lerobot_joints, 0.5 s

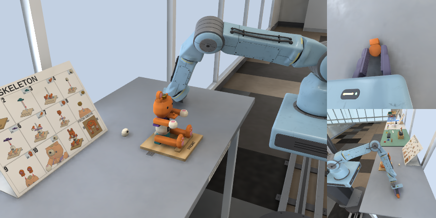R joints -25 74 -30 92 -78 38 -37, 642 -114 16, 26 -82 -51, -95 -30 0, 27. Torso joints 586. Camera 103 1110 599, 41 -80 -44, -89 -46 0
{"j1.pos": -24.8, "j2.pos": 74.2, "j3.pos": -30.3, "j4.pos": 92.4, "j5.pos": -77.9, "j6.pos": 38.4, "j7.pos": -37.5, "grip.pos": 37, "t1.pos": 586.1}

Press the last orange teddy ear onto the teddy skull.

{"j1.pos": -25.0, "j2.pos": 72.8, "j3.pos": -30.4, "j4.pos": 93.2, "j5.pos": -77.7, "j6.pos": 38.6, "j7.pos": -38.0, "grip.pos": 24, "t1.pos": 586.2}
